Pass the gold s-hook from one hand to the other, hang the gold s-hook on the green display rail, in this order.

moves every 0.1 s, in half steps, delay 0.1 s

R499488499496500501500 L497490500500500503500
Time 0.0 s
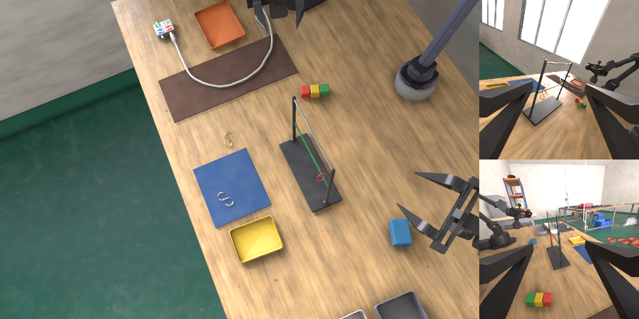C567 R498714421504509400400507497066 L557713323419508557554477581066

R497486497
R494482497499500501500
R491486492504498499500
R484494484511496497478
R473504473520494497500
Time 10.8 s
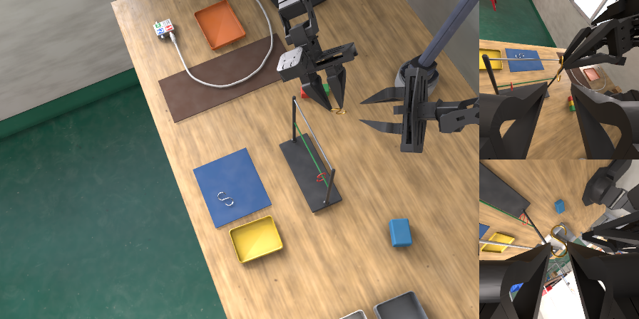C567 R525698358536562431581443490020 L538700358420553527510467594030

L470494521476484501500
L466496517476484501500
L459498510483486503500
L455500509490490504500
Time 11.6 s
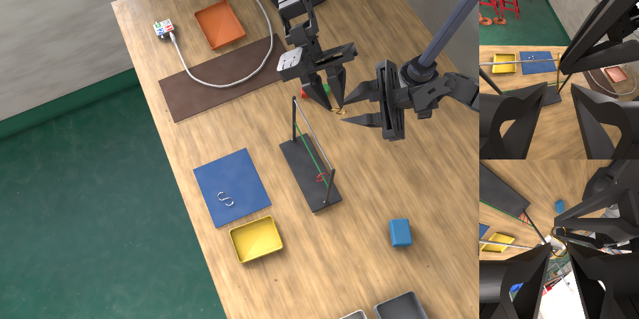C567 R525698358536562431581443490020 L529706361419558508498485599030

hold
R504474499
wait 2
L490482499503498506490
L490486496
L490488496
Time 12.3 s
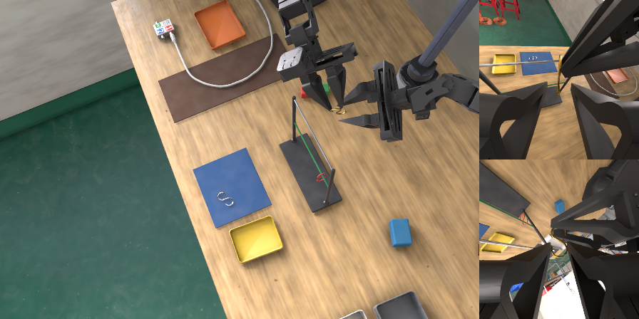C567 R525698358536562431581443491020 L529706361419558508498485599027

L493488496503498506500
L493490496
hold
L496492496
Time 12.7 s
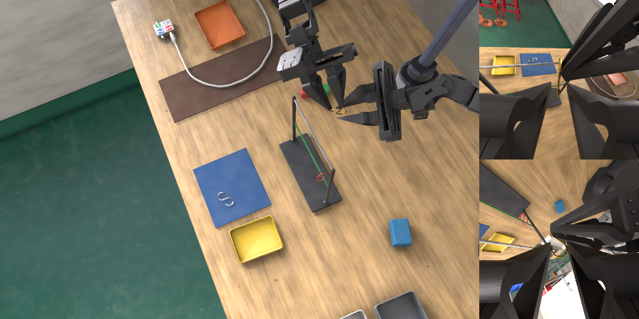C567 R525698358536562431581443491020 L528705361418557507498484599020

L496492496500498503480
hold
hold
L497490497503500503500
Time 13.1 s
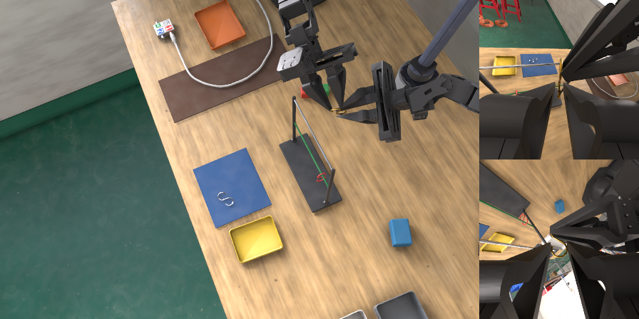C567 R525698358536562431581443491020 L528706361418557507497484599006

hold
hold
R504474499493500501523
hold
hold
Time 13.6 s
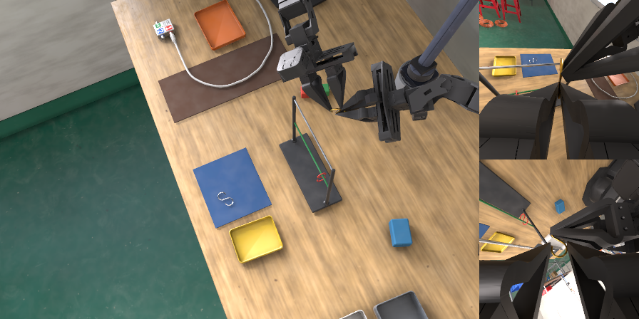C567 R525698358536563431582443491020 L528706361418556507497484599002

hold
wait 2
R504472501
R494462511492500500500
R486450525492502500500 L500488497
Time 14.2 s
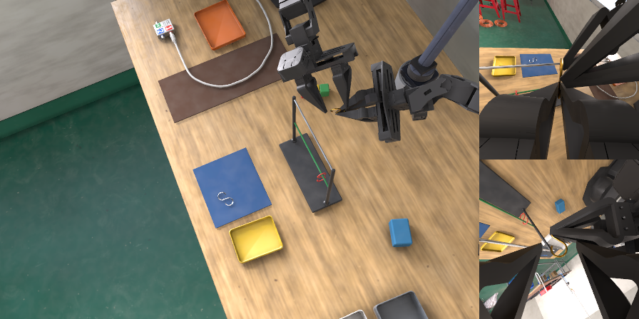C567 R525698357535563430582443491043 L528706361418556507498484599002

R477434545489504500500 L510478499504502504500
R470414567487506501500 L523474500
R475408593489506500500 L534486497501502507500
R485412615 L538512496497500506500
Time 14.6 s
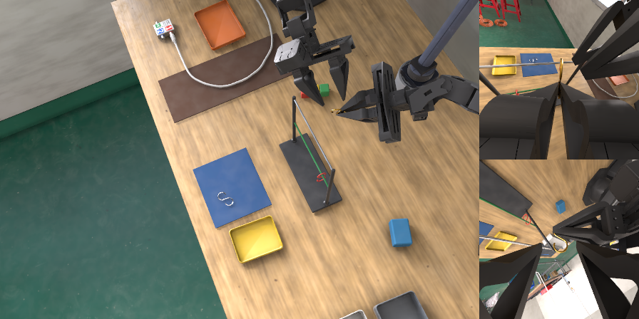C567 R523695362534562430582443490043 L528706361418557507498484599002

R503428622493498499500 L530558493489498500500
R517444613496494499500 L511596489480494494500
R523460590 L487614482477490492500
R520472565 L466618477477486492500
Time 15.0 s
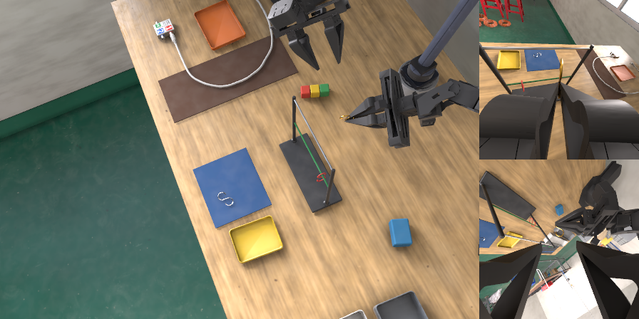C567 R523687378534561429582443490043 L533713359418557503496488599002

R516476541 L453596479483484494500
R511476525494498500500 L445572479487484499500
R507474513494498500500 L446542483492488500500
L453514493497492503500
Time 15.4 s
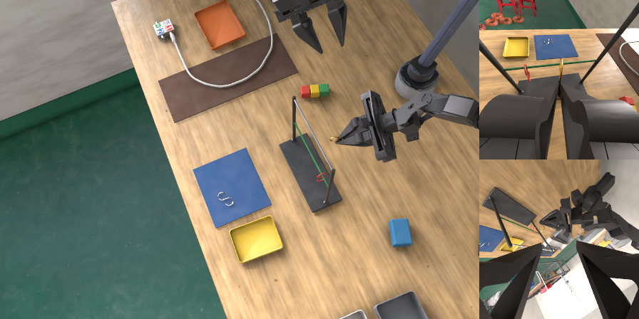C567 R525687385536562430582443491043 L528732356422562491488500599002

R504474507 L467496499
hold
L484482501
L487482501503498506500
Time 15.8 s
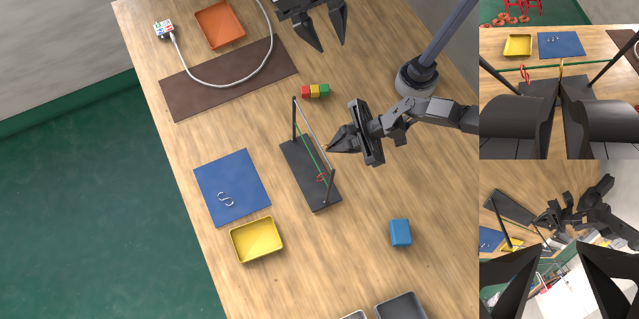C567 R525687386536562431582443491043 L524737355423562487485503599002

hold
hold
L483480500
L477480500501500504500
L467482496
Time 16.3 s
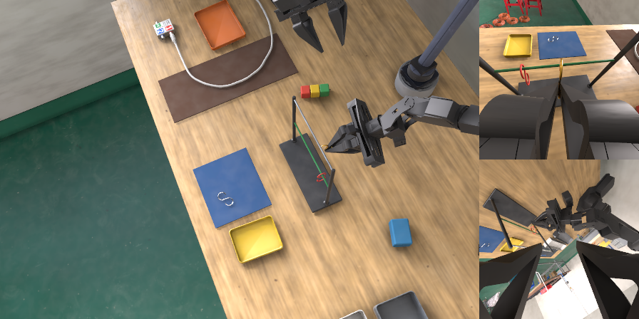C567 R525687386536562431582443491043 L523737355423562486485503599002

L460486494
L462488493
L466488494
L475486497504500504500
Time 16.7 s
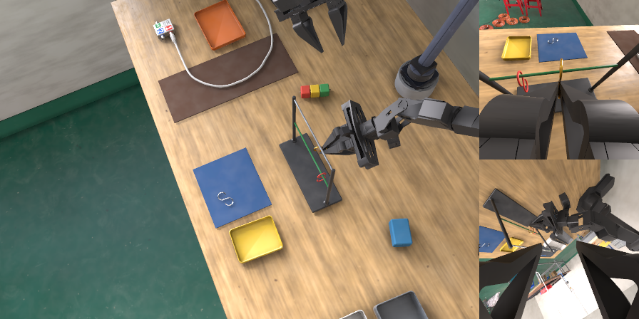C567 R525687386536562431582443491043 L520738354423562486485503599002

hold
L486480503503500506500
hold
hold
L492486500
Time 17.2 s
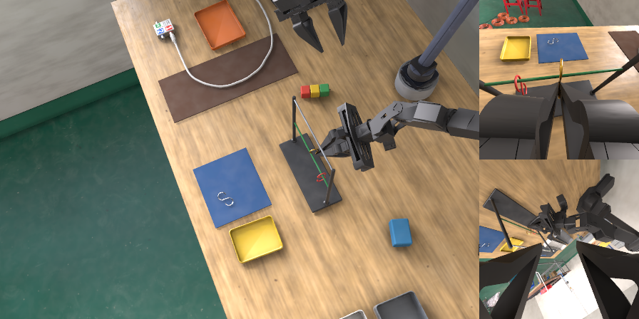C567 R525687386536562431582443491043 L518738354423563486485503599002

L492492497503498503500
L489494497
L483494497503500503500
L482498496
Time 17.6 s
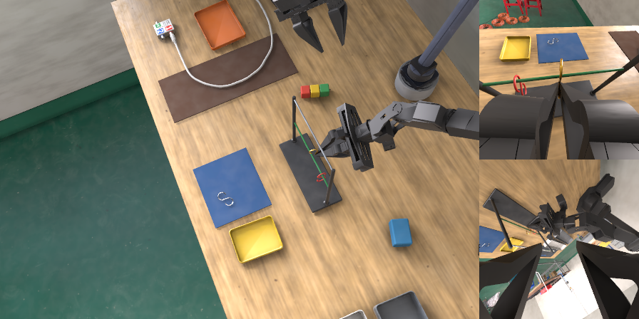C567 R525687386536562431582443491043 L518739354423563486485503599002

L484502496
L490504499501500504500
L496506501
L500510503
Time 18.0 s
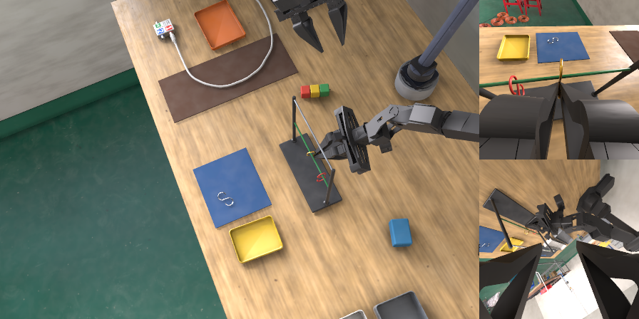C567 R525687386536562431582443491043 L517741353423562487485502599002

L503510506
L504508507
L503506508
L503502508
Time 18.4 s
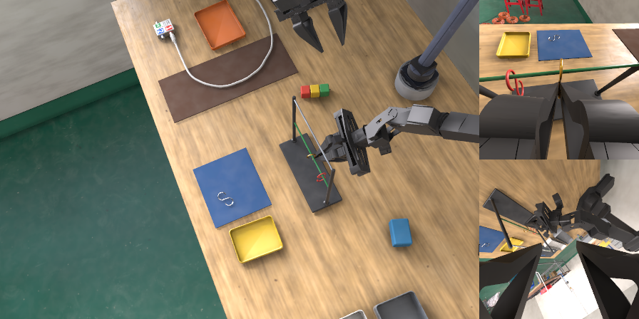C567 R525687386536562431582443491043 L517744353423562486484502599002

hold
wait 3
L501494507
L503496508
L503498508500502503512
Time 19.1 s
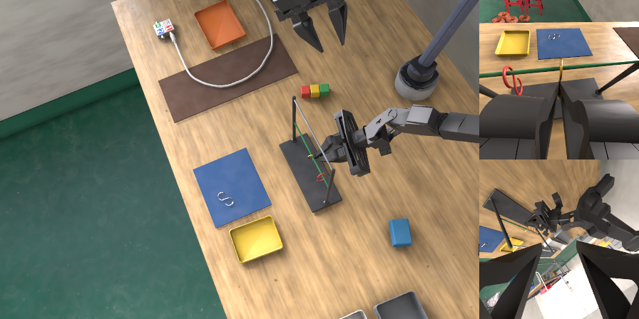C567 R525687386536562431582443491043 L517745353423562486484502599002

hold
hold
hold
L503490506
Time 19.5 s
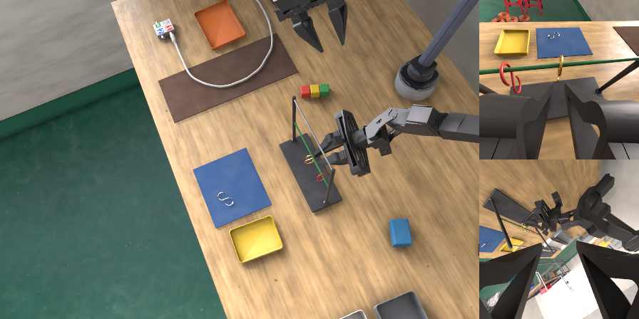C567 R525687386536562431582443491043 L517745354423562486484503599014

R503474506 L508478506503500503500
L520464506501500504500
L541446504
L561428504503502506516
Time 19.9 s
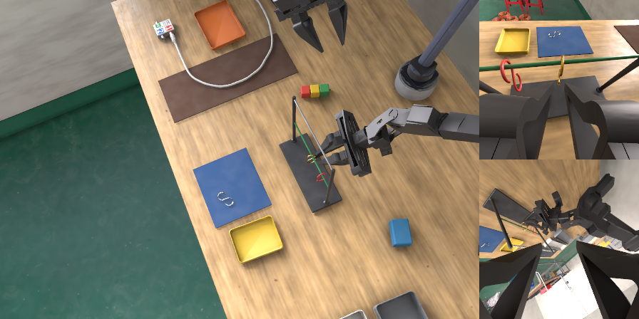C567 R525687386536562431582443491043 L518746353423562486484503599014

L575422501
L578426496
L568438491
L551452491
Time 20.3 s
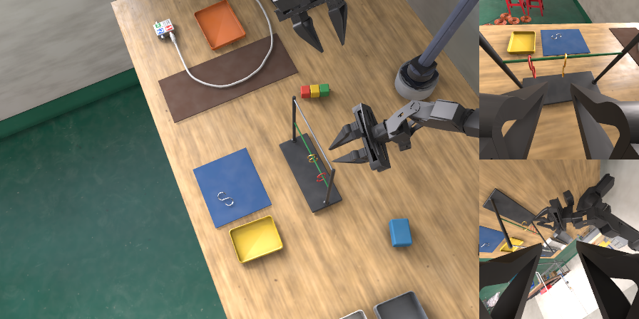C567 R525687386536562431582443491043 L528738353423562486484503599030

L531466494
hold
hold
L503480503
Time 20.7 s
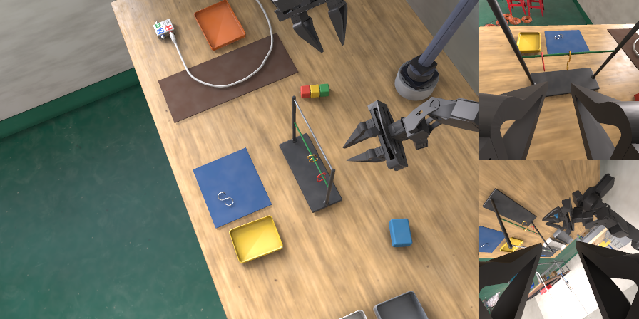C567 R525687386536562431582443491043 L534734352423562486484502599030

hold
hold
hold
hold
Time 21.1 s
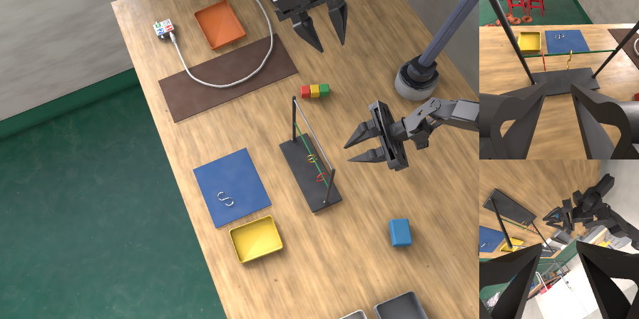C567 R525687386536562431582443491043 L534734351423562486484503599030

hold
hold
hold
hold
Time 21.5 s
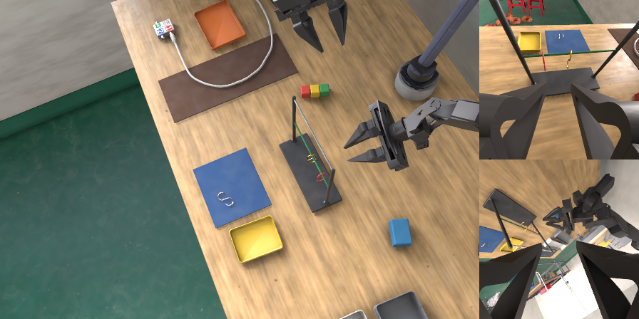C567 R525687386536562431582443491043 L534734351423562486484503599030

hold
hold
hold
hold
